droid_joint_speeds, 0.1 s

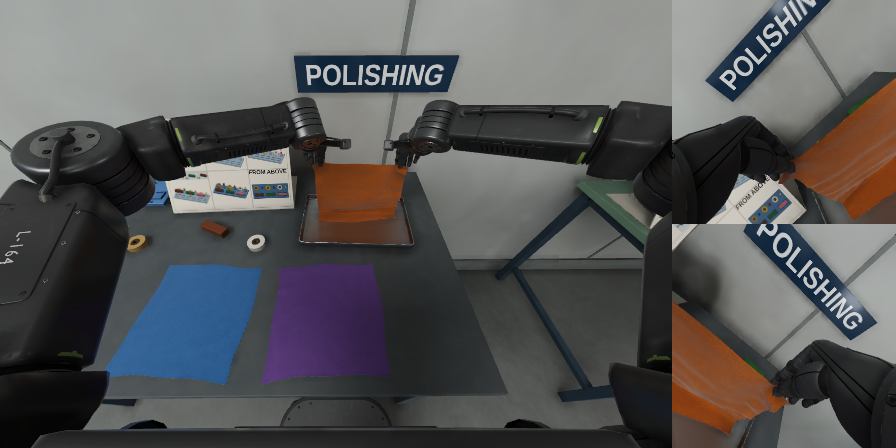R joints 113 38 -117 94 61 -53 73, 651 -173 227, 18 -1 -98, 98 -4 18, 0, tips 12 37 105, 21 41 105, 2 40 106, -10 38 102, -24 40 92. L joints 100 22 -99 83 56 -64 70, 660 40 228, 18 -1 -98, -98 4 -18, 0, tips 12 -36 105, 17 -45 106, 3 -41 106, -11 -38 102, -24 -40 91. Torso joints 747. Base. Head 0 48. Camera 134 -1 565, 67 0 -75, 0 -100 0

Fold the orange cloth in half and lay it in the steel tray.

[0.16, 0.01, 0.08, -0.06, 0.24, -0.10, -0.22, 1.00, 0.000, 0.000, 0.000, 0.000, 0.000, 0.000, 0.000, 0.000, 0.000, 0.000, 0.000, 0.000, 0.000, 0.000, 0.000, 0.21, -0.01, 0.00, -0.03, 0.22, -0.05, -0.10, 1.00, 0.000, 0.000, 0.000, 0.000, 0.000, 0.000, 0.000, 0.000, 0.000, 0.000, 0.000, 0.000, 0.000, 0.000, 0.000, -0.001, 0.000, 0.000, 0.00, 0.00, 0.00]
